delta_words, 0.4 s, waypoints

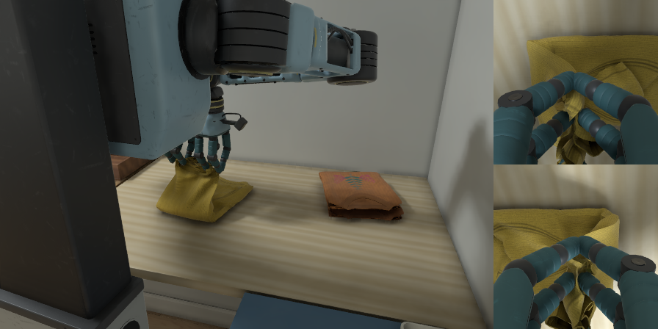R -85 330 811, 0 100 0, -48 0 -88, 0, tips 18 -2 131, 19 7 133, -19 9 133, -19 -6 133. L -181 331 865, 0 100 0, 48 0 88, 0, tips 18 3 131, 19 -6 133, -19 -7 132, -19 9 132. Base. Camera 465, -1 38 93, 100 2 0

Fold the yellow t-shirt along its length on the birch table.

R right 10 up 2 away 20 tipnear 1 cw 1 tipleft 1t500530478i500456461m500456462r500543461 L right 10 up 3 away 20 tipnear 1 cw 1t500472479i500544460m500543463r500457464
